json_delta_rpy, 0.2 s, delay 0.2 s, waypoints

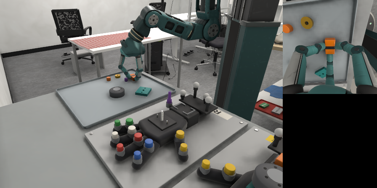R 338 106 24, 0 0 -100, -99 -12 0, 26, tips 0 -21 152, 19 11 152, -18 10 152. Base. Camera 211 845 332, 12 -88 -47, -99 -12 -3

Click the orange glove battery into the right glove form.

{"arm": {"position": {"x": -9.1, "y": 14.0, "z": 27.5}, "rotation": {"roll": 0.1, "pitch": -0.1, "yaw": -0.7}, "grip": 0.07, "thumb": {"thumb_x": 0.0, "thumb_y": 17.4, "thumb_z": -8.2}, "index": {"index_x": -21.2, "index_y": -12.5, "index_z": -11.7}, "middle": {"middle_x": 20.0, "middle_y": -11.4, "middle_z": -12.6}}, "base": {"forward": 0.1, "left": 0.0, "turn_left": 0.0}}
